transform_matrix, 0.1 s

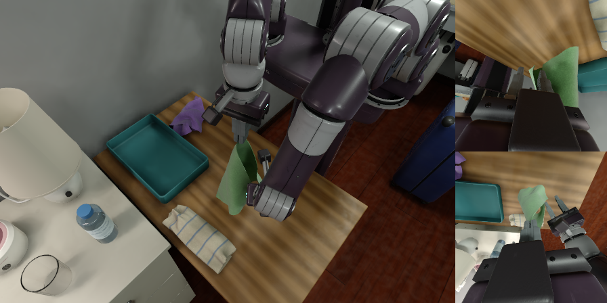R 406 25 329, 0 -1 -100, -26 97 -1, 2. L 401 108 153, -40 -31 -86, 61 -79 0, 31. Base. Camera 706 275 790, -43 -42 -80, -68 73 -2
right matrix: -0.965 -0.261 0.001 0.406 -0.261 0.965 -0.005 0.025 0.000 -0.006 -1.000 0.329; gripper: 0.002
left matrix: 0.683 0.612 -0.398 0.401 0.527 -0.791 -0.312 0.108 -0.506 0.004 -0.863 0.153; gripper: 0.031
base: 0.000 0.000 0.000

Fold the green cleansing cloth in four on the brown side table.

right matrix: -0.965 -0.262 0.001 0.406 -0.262 0.965 -0.005 0.025 0.000 -0.005 -1.000 0.329
left matrix: 0.683 0.612 -0.397 0.398 0.526 -0.790 -0.313 0.100 -0.506 0.005 -0.863 0.141
